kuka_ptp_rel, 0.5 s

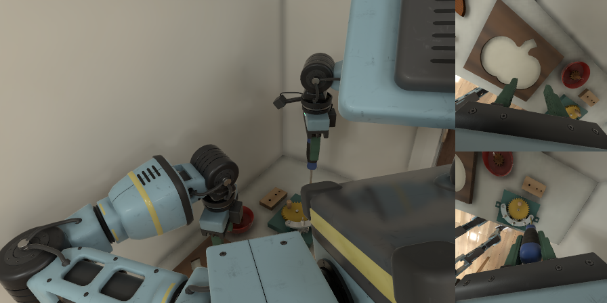R joints 127 5 -94 68 -80 91 -13, 559 10 198, 1 0 -100, 97 -24 1, 29. L joints 105 64 -79 131 -99 91 -49, 403 268 118, 9 0 -100, 90 -42 9, 54. Torso joints 406. Base. Camera -118 282 695, 83 -7 -56, -15 -98 -9

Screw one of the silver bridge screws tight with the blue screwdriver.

R: PTP_REL {A1 -1.83, A2 -0.34, A3 2.90, A4 -0.78, A5 -3.01, A6 2.00, A7 -63.42}
R: GRIP(0.4)
